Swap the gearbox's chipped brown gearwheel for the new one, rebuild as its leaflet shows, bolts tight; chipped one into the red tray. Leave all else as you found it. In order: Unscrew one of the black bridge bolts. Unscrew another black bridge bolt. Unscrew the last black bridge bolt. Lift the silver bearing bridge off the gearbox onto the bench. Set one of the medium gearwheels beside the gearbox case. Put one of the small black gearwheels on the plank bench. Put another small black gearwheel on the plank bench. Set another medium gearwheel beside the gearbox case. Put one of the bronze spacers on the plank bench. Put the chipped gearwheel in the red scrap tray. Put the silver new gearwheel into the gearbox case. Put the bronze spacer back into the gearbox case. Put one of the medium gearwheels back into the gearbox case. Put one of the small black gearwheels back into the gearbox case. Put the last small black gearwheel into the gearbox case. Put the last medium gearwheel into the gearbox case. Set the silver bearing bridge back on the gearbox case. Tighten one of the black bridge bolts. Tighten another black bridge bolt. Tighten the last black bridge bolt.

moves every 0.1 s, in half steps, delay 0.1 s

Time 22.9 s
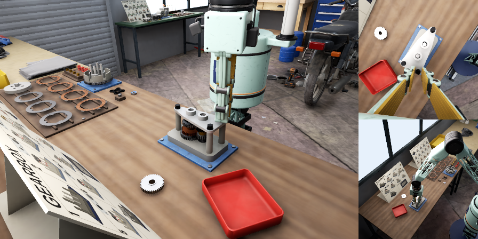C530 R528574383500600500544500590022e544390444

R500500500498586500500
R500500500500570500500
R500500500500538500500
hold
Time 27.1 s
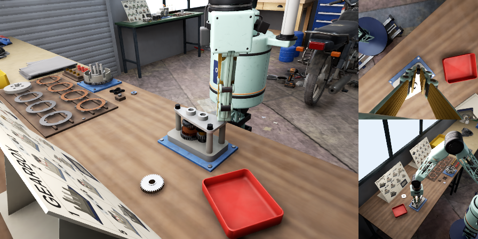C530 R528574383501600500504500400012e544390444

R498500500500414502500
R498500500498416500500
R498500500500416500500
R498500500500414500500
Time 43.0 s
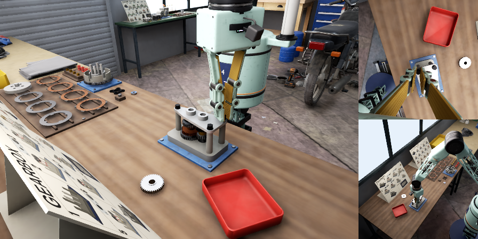C530 R528573383500600500412500453012e544389444

R498496502500416500500
R498494502502416500500
R498494500500416502500
R498494500500414502500
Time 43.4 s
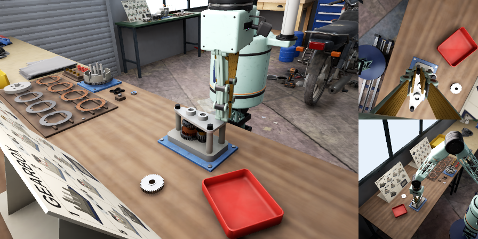C530 R528573383500600500455500411012e544389444

R498494500500414500500
R498494500500416500500
R498494500500416500500
R498494500498416502500
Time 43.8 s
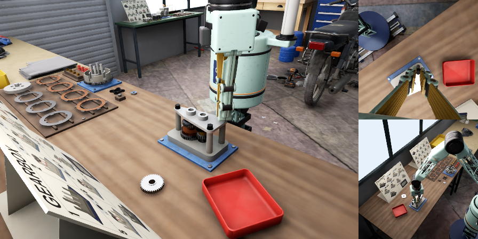C530 R528573383501600500515500401012e544389444

R498494500500416502500
R498496500500416500500
R498500500500414500500
R500500500500426500500
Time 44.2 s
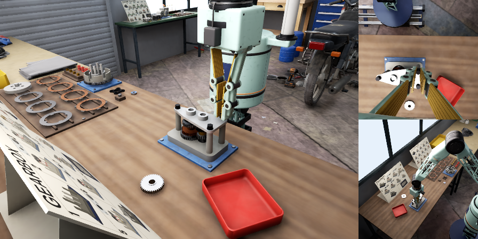C530 R528573383500600500569500428012e544389445

R500498500500456500500
hold
hold
R500504500
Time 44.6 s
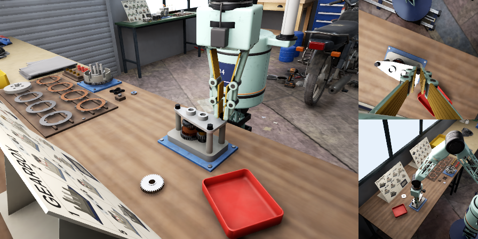C530 R528572383500600500586500449012e544389445

R500508500500500500511
hold
hold
hold
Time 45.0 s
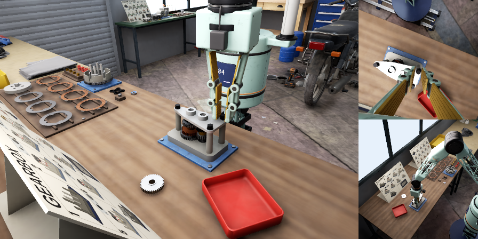C530 R528574383500600501586500449023e544389444

R500498500498506502500
R500486500500534500500
R502472500500566500500
R500472498500582500500
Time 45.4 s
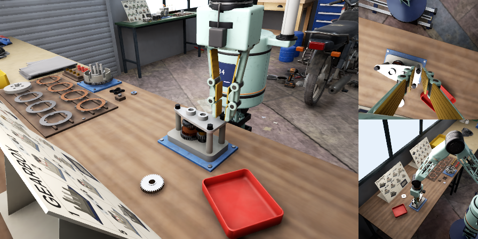C530 R528572383500600500577500436023e544389445

R500484498500586500500
R495494497500586500500
R495494497500586500500
R495494495500584500500
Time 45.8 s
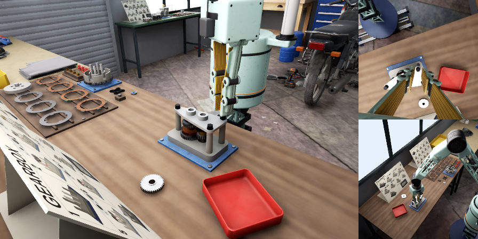C530 R527568383500600500526500403023e545387448

R495496493500584500500
R495496493500584500500
R493496493500586500500
R493496493500584500500
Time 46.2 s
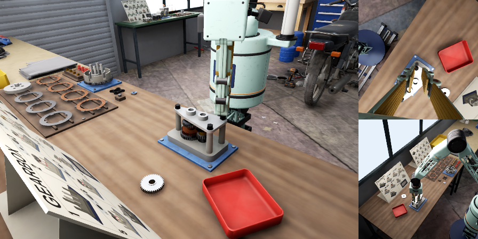C530 R526567382500600500466500406023e544387448

R492498491500584500500
R492498491500584500500
R490500489500584500500
R490500489500584500500
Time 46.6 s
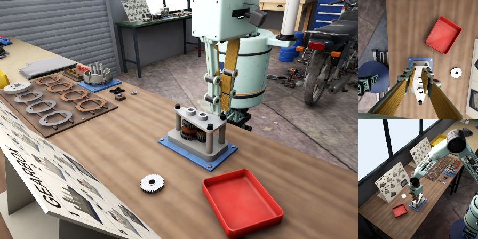C530 R525567380500600500418500443023e543387447

R490500489500586500500
R490500489500586500500
R488502488500584500500
R490502487500584500500
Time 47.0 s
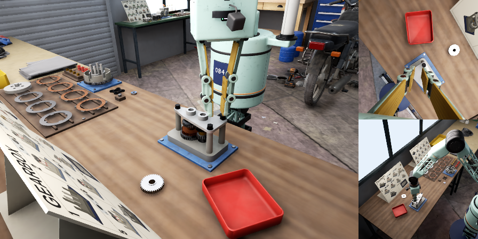C530 R522567378500600500400500501023e542388446

R490502489500584502500
R490502491500584502500
R492502491498584500500
R492502491498584500500
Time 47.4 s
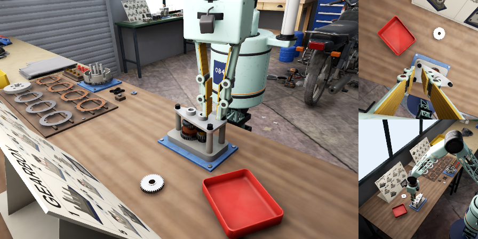C530 R520567376500600501419500558023e541390445

R493502493500586500500
R493504493500586500500
R493506495500584500500
R495506497498584500500
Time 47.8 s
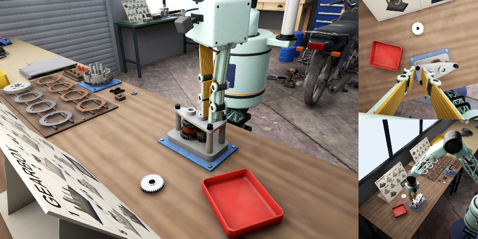C530 R519568374500600500467500595023e540391444

R497508496500584502500
R497508496500584502500
R499510496500584500500
R498522500498586500500
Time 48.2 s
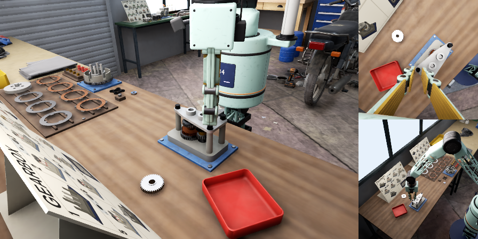C530 R518569373500600501527500596023e540392443

R498532500498582500477
R500526500500556500500
R500510500500524500500
hold
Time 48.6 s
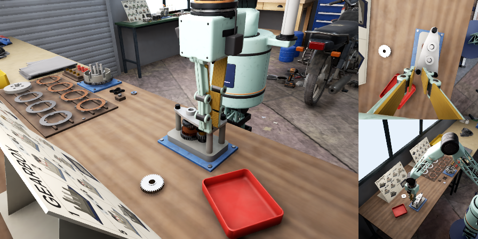C530 R518574373500600500569500573019e538395440

hold
hold
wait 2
R500500500500466500500
R500500500500432500500
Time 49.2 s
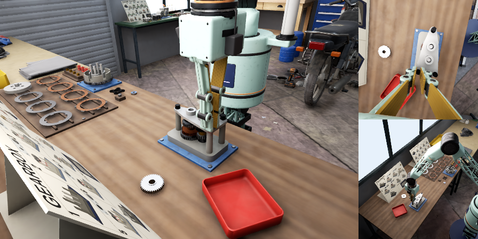C530 R518574373500600500569500572012e538395440

R500500500500416500500
R500500500500416500500
R500500500500416500500
R500500500500416500500
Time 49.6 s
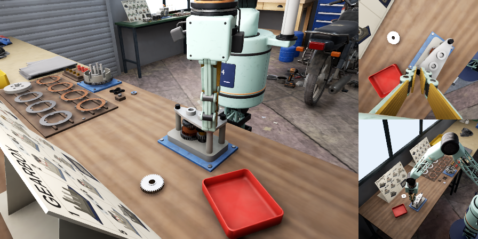C530 R518574373500600500522500597012e538395440

R500500500500416500500
R500500500500416500500
R500500502500416500500
R500500502500416500500
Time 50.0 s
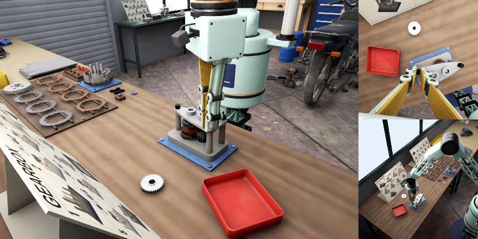C530 R518574373500600500463500593012e538395440

R500500502500416500500
R500500502500416500500
R500500502500416500500
R500500502500416500500
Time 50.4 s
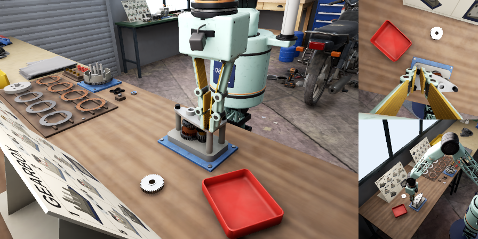C530 R518574373500600500416500555012e539394440

R500500502502416500500
R500500502502416500500
R500500502500416500500
R498500502500416500500
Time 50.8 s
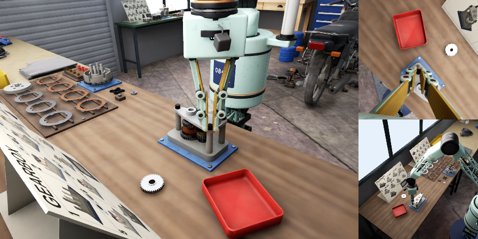C530 R518574373500600500400500497012e538395440

R498500502500416500500
R498500502502416502500
R498500502500416502500
R498500502500416500500
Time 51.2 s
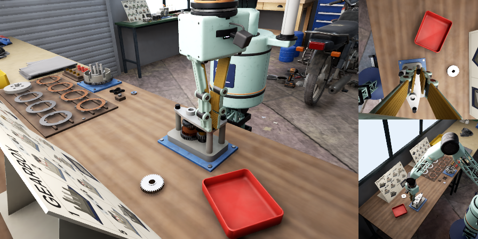C530 R518574373500600500420500440012e538395440

R498500502500416500500
R498500500500416500500
R498500500500416502500
R498500500500416502500
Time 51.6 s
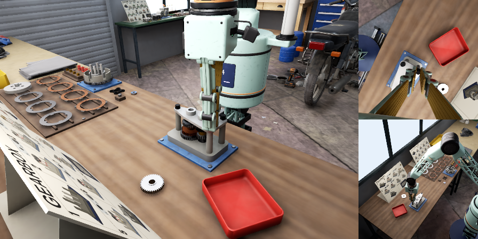C530 R518574373501600500468500405012e538394440

R498500500500416502500
R498500500500416502500
R498500500500416500500
R498500500500416500500
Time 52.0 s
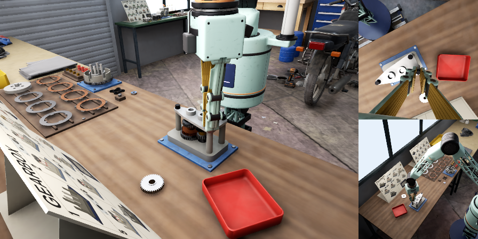C530 R518574373500600500528500404012e539394440

R498500500500416500500
R498500500500416500500
R498500498500434500510
R498500498500466500500
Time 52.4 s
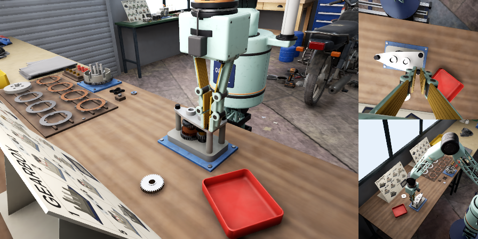C530 R518574373500600500578500438012e538394440

hold
hold
R500500500500520500500
R500500500500552502500
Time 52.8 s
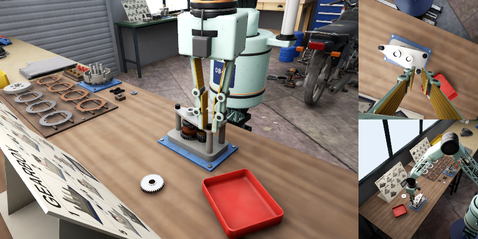C530 R518574373500600500587500450022e538395440

R500500500500576502500
R502500500500586500500
R500500500500586500500
R500500500500586500500
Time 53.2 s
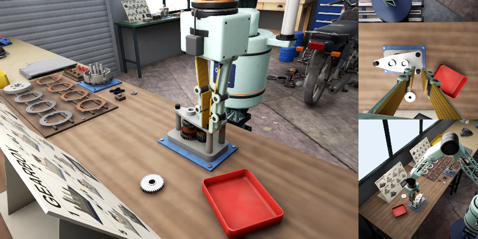C530 R518574373500600500555500416022e539395440

R500500500500586500500
R500500500500586500500
R500500500500586500500
R500500500500586500500
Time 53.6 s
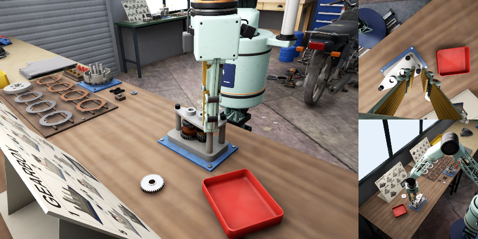C530 R518574373500600500496500400022e538395440

R500500500500584500500
R500500500500584500500
R500500500500586502500
R500500500500586502500
